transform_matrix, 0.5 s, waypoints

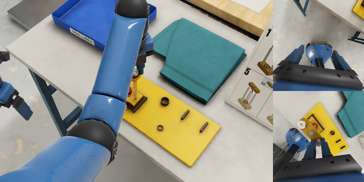R 636 -180 183, 0 0 -100, 65 -76 0, 22. L 443 121 132, 8 -9 -99, -11 -99 9, 94. Base. Camera 108 -373 912, 53 19 -83, 31 -95 -2
right matrix: 0.757 0.653 0.000 0.636 0.653 -0.757 0.003 -0.180 0.001 -0.002 -1.000 0.183; gripper: 0.022
left matrix: 0.991 -0.109 0.077 0.443 -0.101 -0.990 -0.094 0.121 0.087 0.085 -0.993 0.132; gripper: 0.094
base: 0.000 0.000 0.000

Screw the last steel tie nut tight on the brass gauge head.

right matrix: 0.792 0.611 -0.001 0.637 0.611 -0.792 0.003 -0.180 0.001 -0.003 -1.000 0.182; gripper: 0.037
left matrix: 0.991 -0.109 0.077 0.443 -0.102 -0.990 -0.094 0.121 0.087 0.085 -0.993 0.131
